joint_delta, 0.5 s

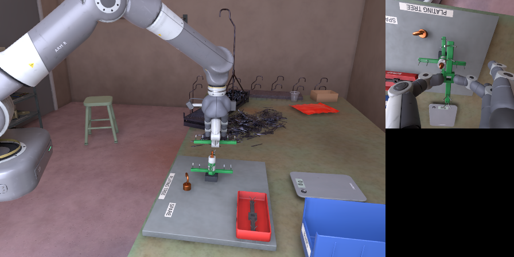R joints -10 44 8 79 -25 67 -70, 686 168 152, 1 0 -100, 31 95 0, 19, tips 0 -24 157, 30 96 176, 0 18 159, -30 99 175. Torso joints 672. Base. Camera 383 -762 574, 22 91 -36, 97 -23 1

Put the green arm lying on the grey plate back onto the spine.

R501490498525510486524485t500504498i500501499m500494497r500500500 B500500500
